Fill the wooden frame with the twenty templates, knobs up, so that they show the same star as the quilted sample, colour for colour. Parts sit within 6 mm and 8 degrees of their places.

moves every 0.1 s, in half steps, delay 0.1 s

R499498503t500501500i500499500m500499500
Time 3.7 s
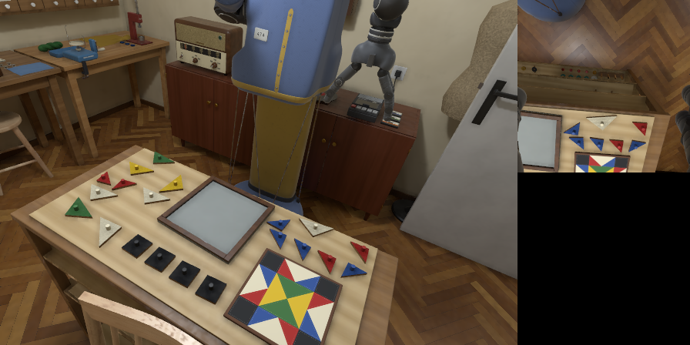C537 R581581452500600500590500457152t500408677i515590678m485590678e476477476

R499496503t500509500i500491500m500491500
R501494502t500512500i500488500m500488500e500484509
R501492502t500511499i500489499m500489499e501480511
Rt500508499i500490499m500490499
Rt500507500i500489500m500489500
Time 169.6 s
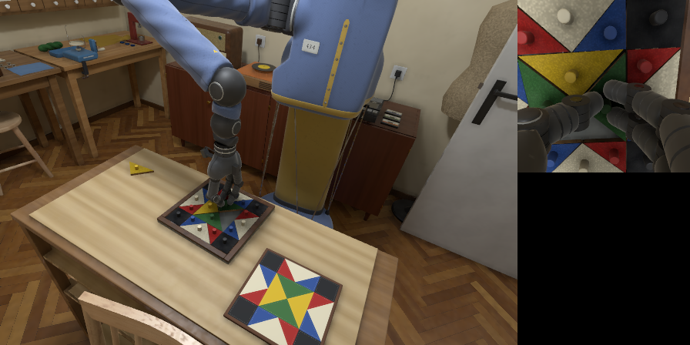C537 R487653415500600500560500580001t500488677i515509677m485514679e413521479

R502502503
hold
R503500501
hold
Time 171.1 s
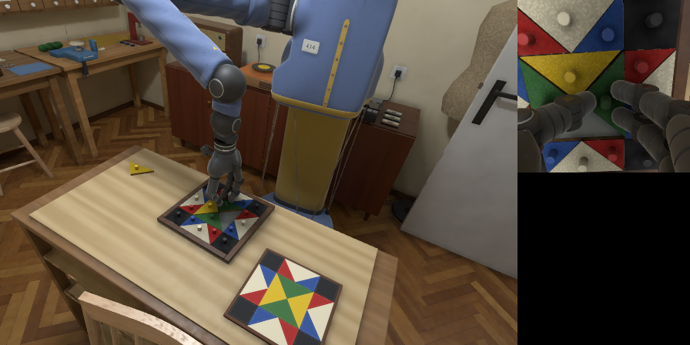C537 R487651416500600500560500580015t500480677i515517678m485520679e413519480

R462466522500498500500
R438476533
R415488544500496500500m500499499
R400494550e445500589
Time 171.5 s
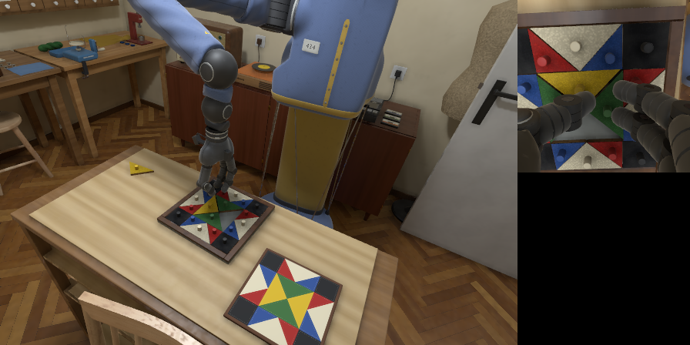C537 R479644420500600500560500580016t500480677i515519678m485519679e407515489

R389498556501496502500e443500599
R386498558501496502500e445504605
R384498559500494500500e450510607
R384496559e456508608
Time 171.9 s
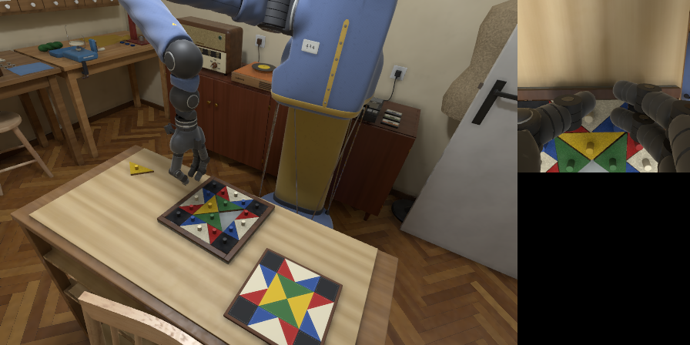C537 R455644431500600500557500582016t500480677i515519678m485518678e395515510

R385498561501496502500e461512605
R384498559501496502500e465514605
R387504557501496502500e473518594
R391510555501496502500e477520589
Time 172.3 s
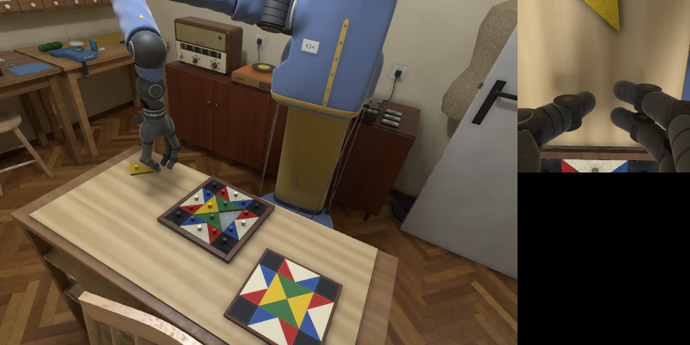C537 R430644443501600500554500584016t500480677i515519678m485518678e386517533

R406514549501496502500e482522574
R422516542e487522558
R445516529499498503500e493516536
R468512516499498503500
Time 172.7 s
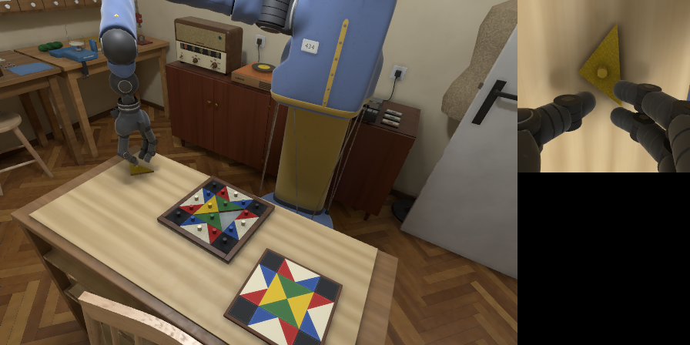C537 R409647453501600500552499586016t500480677i515519678m485518678e382521550

R489506509
hold
R503496501
hold
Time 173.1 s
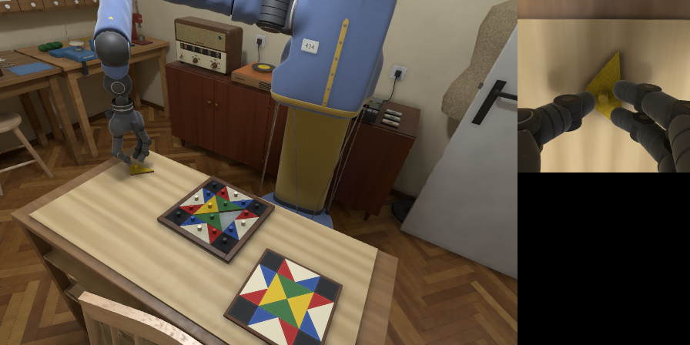C537 R405650455500600500551500586016t500480677i515519678m485518678e381522553

R501498502
R503510501
R503522501
R503524501
R502516499t500505499i500496500m500497500e498522497
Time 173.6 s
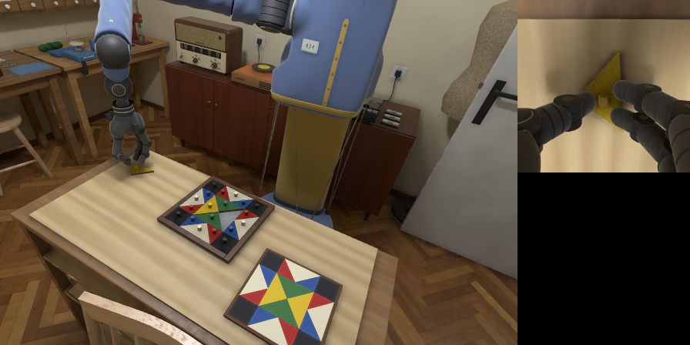C537 R404652455500600500551500586016t500480677i515519678m485518678e381523552

R503510501t500506499i500495500m500496500e497522499
R504508502t500505500m500496500
Rt500504500i500495500m500496500
Rt500504500i500495500m500496500
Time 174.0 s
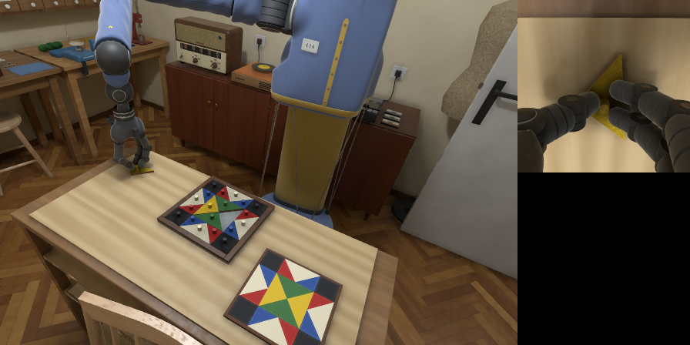C537 R404655455500600500551500586007t500485676i515515678m485515678e381526552

Rt500499500i500495500m500501500
Ri500495500m500501500
Rt500503499i500499499m500497499
hold
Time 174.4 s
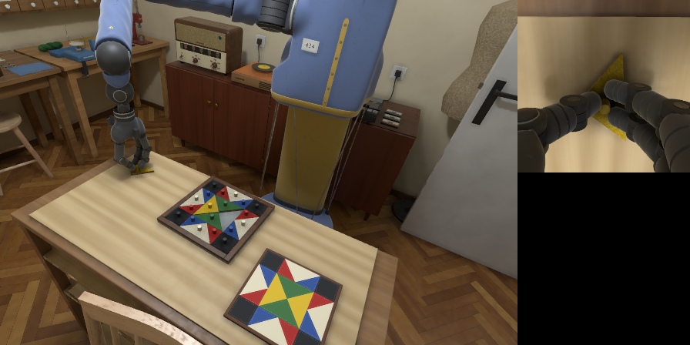C537 R404656455500600500551500586004t500486677i515509678m485515678e381526552

R503496501
R503484501
R503470501
R510458497500504500500
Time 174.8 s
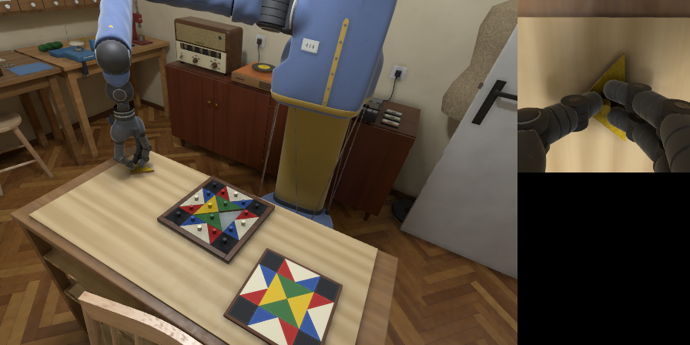C537 R404654455500600500551500586002t500487676i515509677m485514678e381526552

R520454491500510500500
R540456477500522500500
R561464465502532499500e509484451
R583474453503542501500e514482428
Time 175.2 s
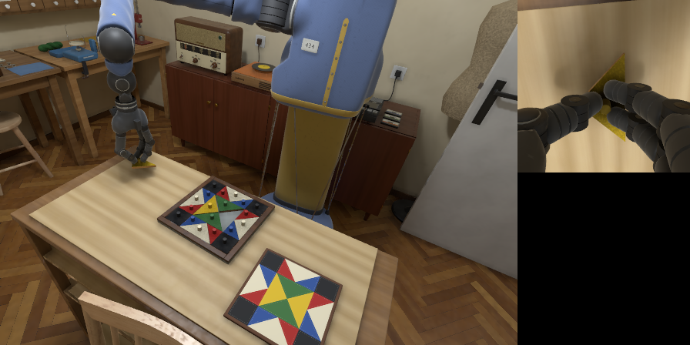C537 R410646452500600499561500580002t500487676i515509677m485514678e381523551

R597482445500552500500e519486416
R607490442500558500500e523492407
R611494440500560500500e525498403
R611496437500560500500e529504401
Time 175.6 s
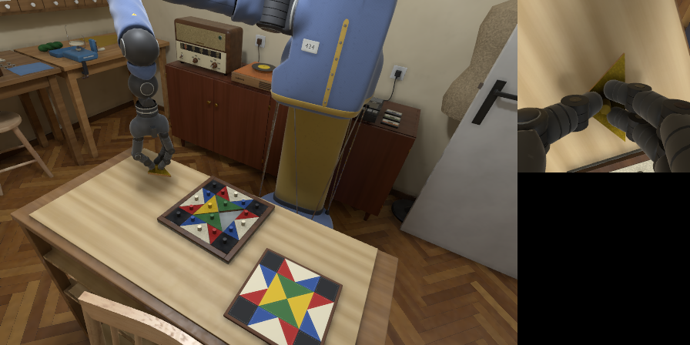C537 R431643440500600500586500551002t500487676i515509677m485514678e385519534

R612498439499560498500e535506400
R614496438499562498500e539506399
R614496438499562498500e541512403
R611496437499562498500e549514401
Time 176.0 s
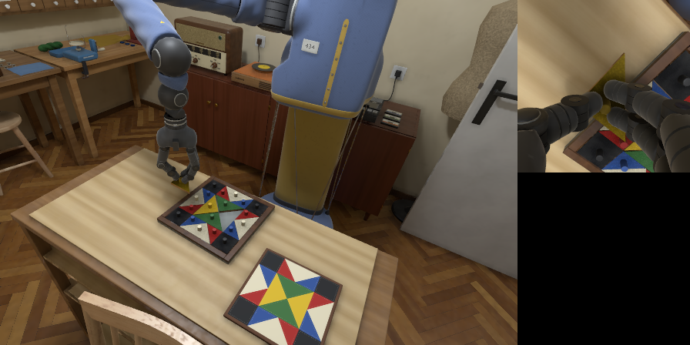C537 R454643427500600500600500509002t500487676i515509677m485514678e393519511

R611498437499562498500e558496400
R610498438498560501500e567482400
R605498443498556501500e567494407
R593504449499550498500e554512425
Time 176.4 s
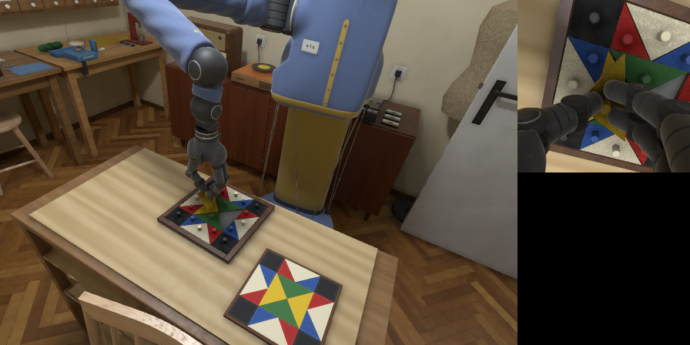C537 R477643414499600500594501466002t500487676i515509677m485514678e407518489

R578510458499542498500
R552516470499530498500
R532520484499518498500
R515522494498508501500
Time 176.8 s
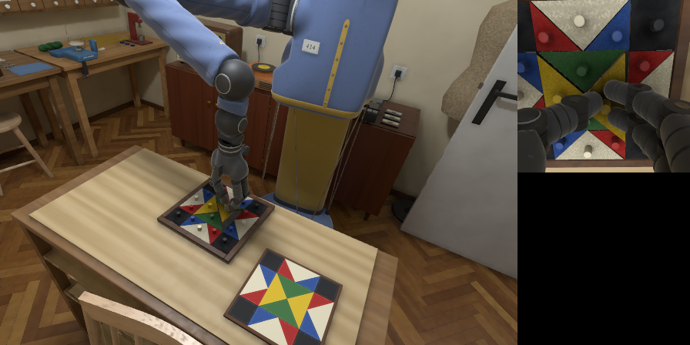C537 R491646406500600501581500441002t500487676i515509677m485514678e417520475

R507524501498502501500
hold
R503502501
hold
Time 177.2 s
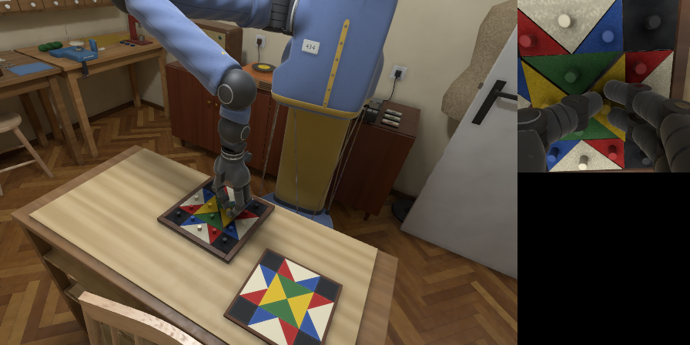C537 R493650405500600500580500440002t500487676i515509677m485514678e419524473

R503498501
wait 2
R501498502
hold
R501498502
hold
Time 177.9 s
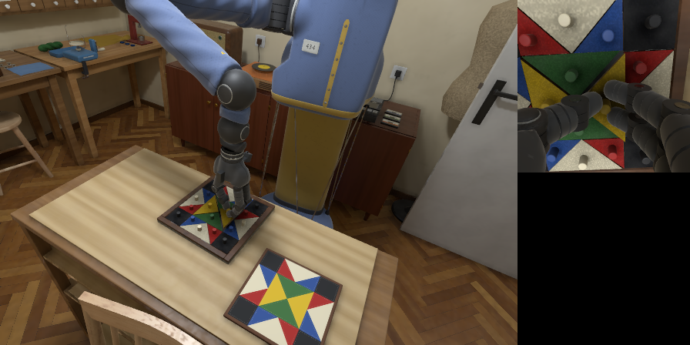C537 R492651405500600500580500440002t500487676i515509677m485514678e418524473

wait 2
R501504502
R501512502
R501512502
R501508502
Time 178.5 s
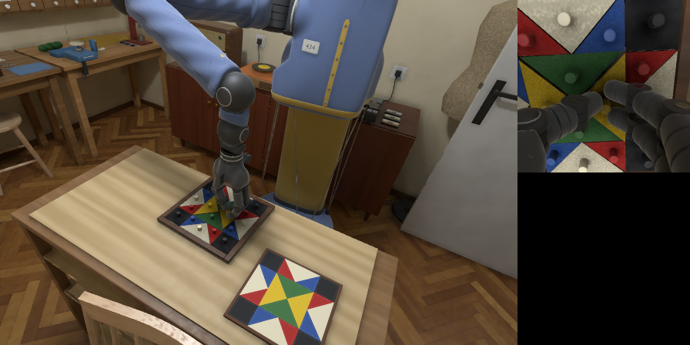C537 R492652405500600500580500440002t500487676i515509677m485514678e418525473

R501506502
R503506501
R503502501
hold
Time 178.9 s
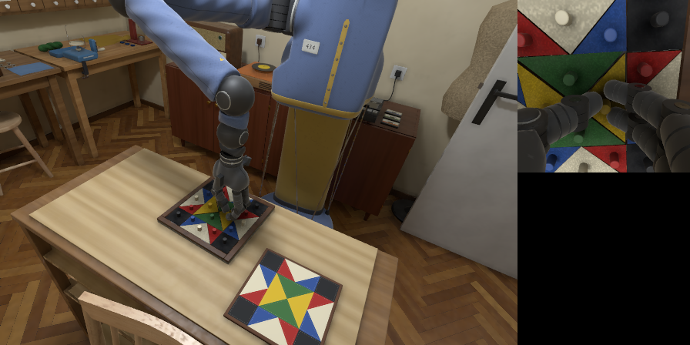C537 R492654405500600500580500440002t500487676i515509677m485514678e418527473

hold
Rt500501500m500498500
R503498501t500500501m500499500
Rt500498500i500502500m500502500
R503496501t500497500i500503500m500503500
Rt500495500i500505500m500505500
R501492502t500494500i500506501m500505500
R501482502t500496500i500506501m500502500
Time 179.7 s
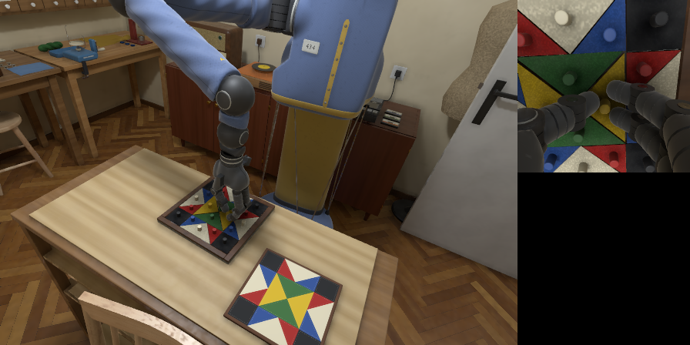C537 R492654405500600500580500440010t500483677i515513677m485518679e418527473

R503470501e497478506
R504456502m500499500
R502444503t500496500i500505500m500502500
R500434512t500488500i500513500m500511500e494454517
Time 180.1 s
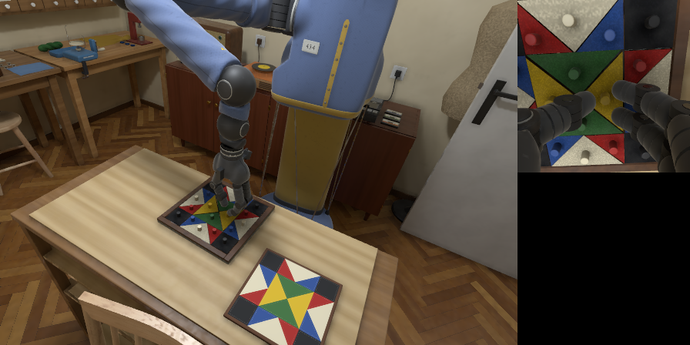C537 R492647406500600500580500440016t500480677i515518678m485519678e418522474

R495426524t500481500i500520500m500519500e496426525
R491422542t500484500e488422539
R485426559
R479434576
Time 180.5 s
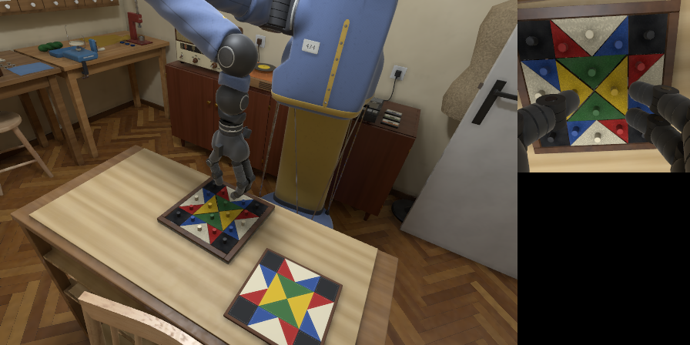C537 R490632412500600499580500440052t500462677i515536678m485536679e417508479

R475442590
R473452598e451474583
R473460598e455474583
R475470597e468460581
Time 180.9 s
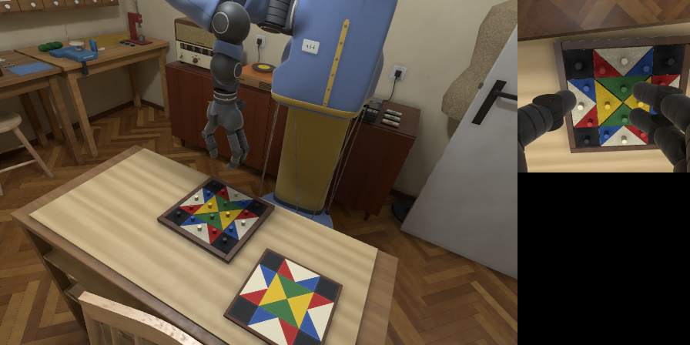C537 R484621431500600499580499440056t500460677i515538678m485538679e407501495

R476478592e471462579
R480484578e472482569
R483492563e473502557
R490496543
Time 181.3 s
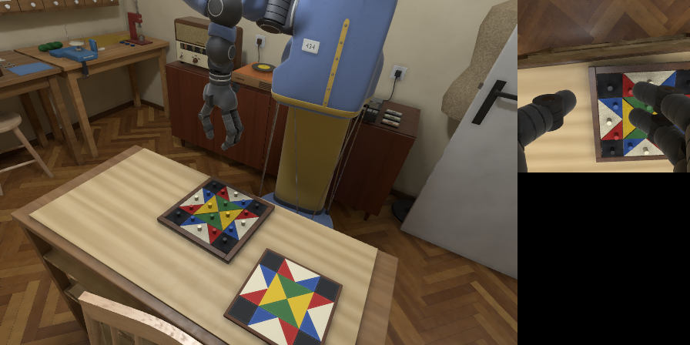C537 R479617449500600499580499440056t500460677i515538678m485538679e401494511

R494498526
R500498512
hold
hold
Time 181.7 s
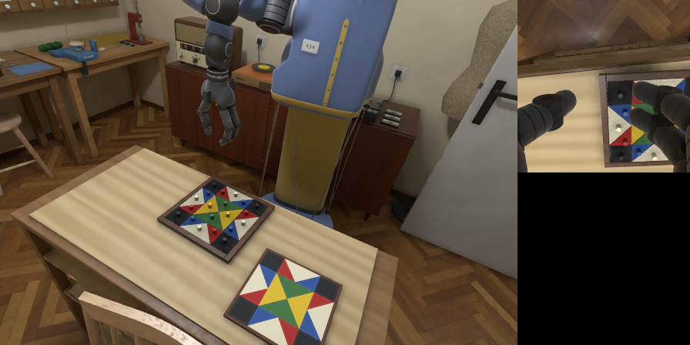C537 R477617453500600500580500440056t500460677i515538678m485538679e398495517

hold
hold
hold
hold
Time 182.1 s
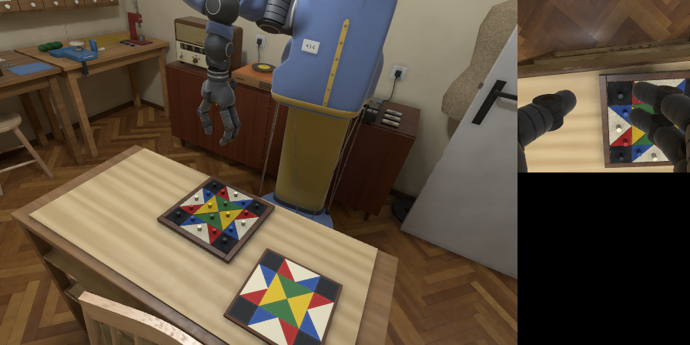C537 R477617453500600500580500440056t500460677i515538678m485538679e398495517

hold
hold
hold
hold
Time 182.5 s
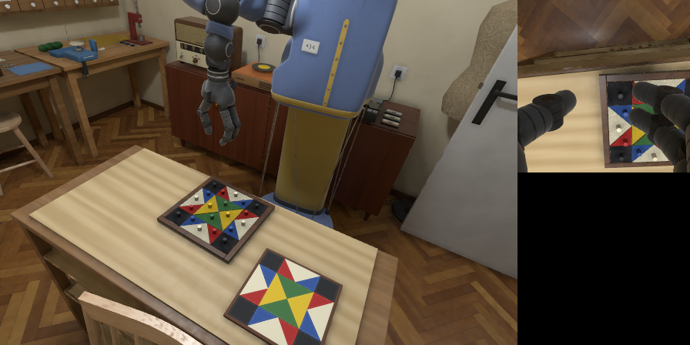C537 R477617453500600500580500440056t500460677i515538678m485538679e398495517

done
